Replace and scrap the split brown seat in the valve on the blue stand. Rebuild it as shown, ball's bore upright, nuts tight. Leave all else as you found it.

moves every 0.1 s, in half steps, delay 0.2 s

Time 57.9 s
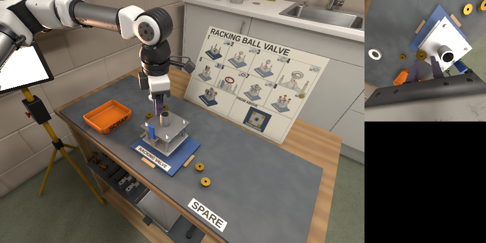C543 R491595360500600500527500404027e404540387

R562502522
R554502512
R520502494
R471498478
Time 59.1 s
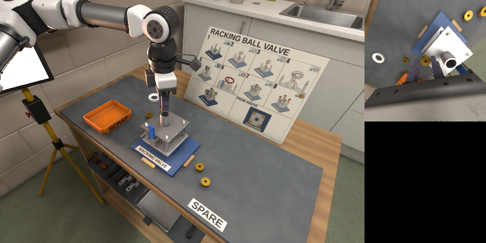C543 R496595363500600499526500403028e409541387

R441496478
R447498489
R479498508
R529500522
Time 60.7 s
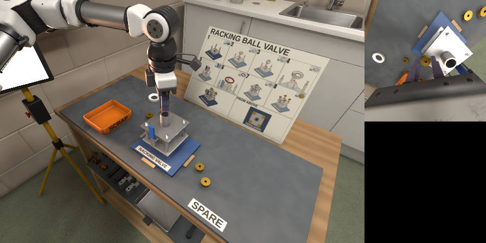C543 R496595363500600499526499404028e409540387

R441496478
R447498489
R478500506
R513502512
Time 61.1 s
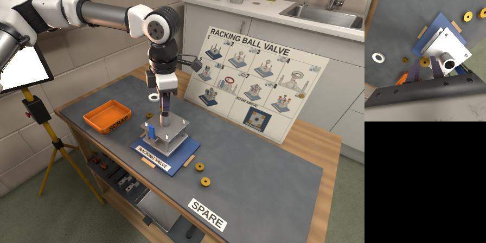C543 R493595361500600500527500404028e406539387

R531502507
R526500502
R510500501
hold
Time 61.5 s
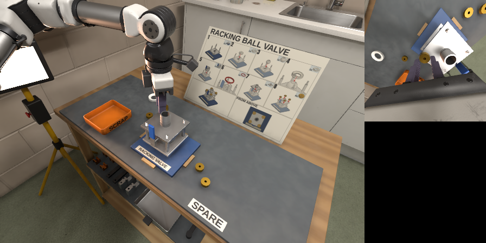C543 R494595362500600500527500404027e407540387

hold
R500500500500500500492
hold
hold
hold
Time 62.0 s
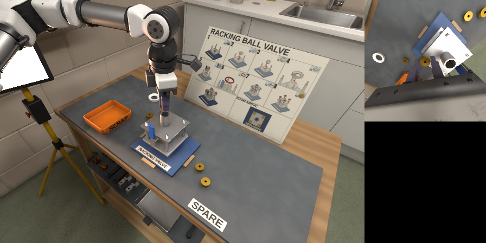C543 R495595362500600500527500404026e407540387

R500500500500492500500
R500500500500452500493e501506501
R500500500500406500504e503510503
R500498500500382500500e503496497
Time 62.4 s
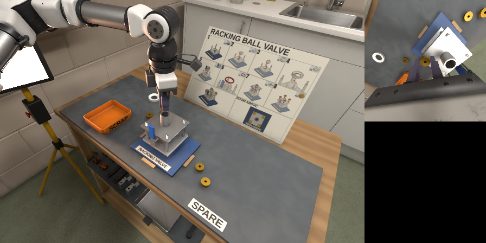C543 R495595362500600500529500404025e407540387

R500496500500378500500e501498499
R500496500501376501500e501496499
R500496500500384500500e503508503
R500498500500426500500
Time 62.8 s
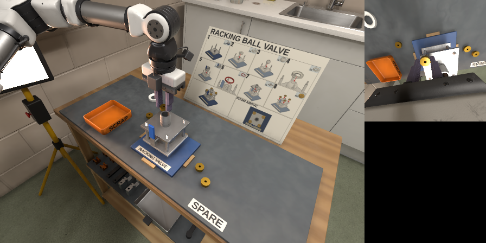C543 R495595362500600500592500461025e408540387

R500500500
hold
hold
R502488504500506500500
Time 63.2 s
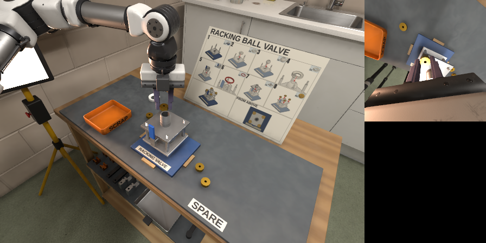C543 R495594362500600500600500504025e408541387

R503480511500516500500
R507482531500534500500
R513494550500554500500e509528508
R518512569500574500500
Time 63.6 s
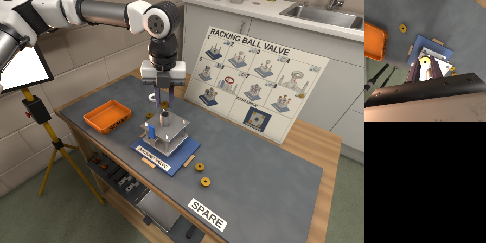C543 R495592363500600500600500499025e408540387

R521530577500590500500
R518550574500598500500
R516568565501600499500
R512582549501600499500
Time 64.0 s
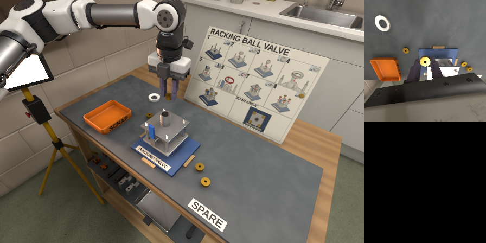C543 R499595378499600499582500443025e411551390

R510588534501598499500
R506586520500590497500
R502574510499576499500
R500554503500552500500
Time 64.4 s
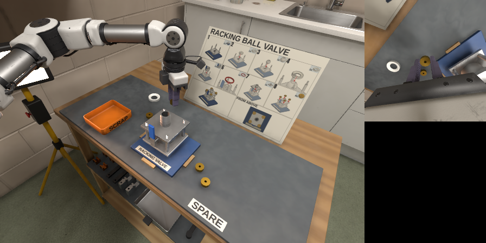C543 R502612388499600500524500403025e411562391

R501534501500530500500
R500516500500514500500
hold
hold
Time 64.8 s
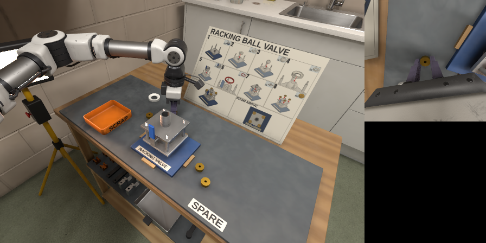C543 R502622389500600499491499400025e412567392

R500504500500500500519
hold
hold
hold
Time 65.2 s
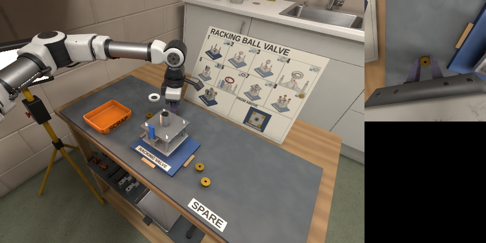C543 R502622389500600500490500401025e411567392

hold
hold
R500496500
R500480500500510500500
R499458499500526500500
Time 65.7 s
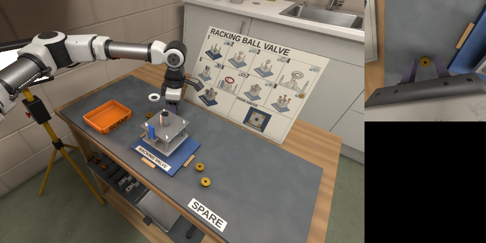C543 R502623389500600500490500401044e411567392

R498434493500552500500
R498418485500578500500
R498412470500594500500e504468496
R494412456500600500500e505464494
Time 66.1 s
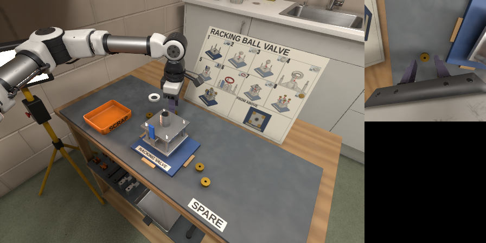C543 R502615388500600500471500404044e411563392

R494420442500602500500e501446490
R492428430500602500500e504450490
R490440420499602501500e505452488
R490454411499602501500e508458488
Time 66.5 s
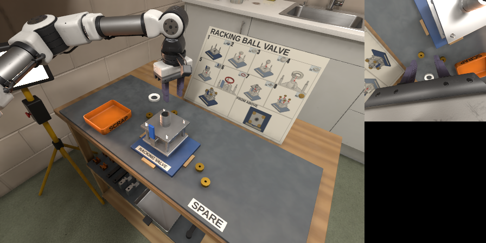C543 R501597379500600500415500447044e412554390

R488468407499600501500e514478491
R490482408497594500500
R492498427499576499500
R494512445500558500500
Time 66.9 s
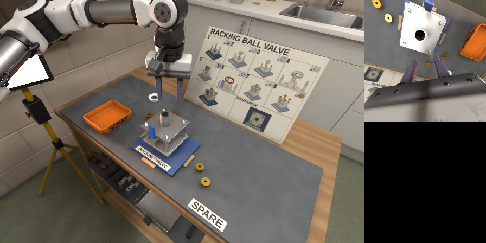C543 R498586359500600500404500527044e415547388

R495526470499536501500
R500536489499516501500
R501538499
R500532500
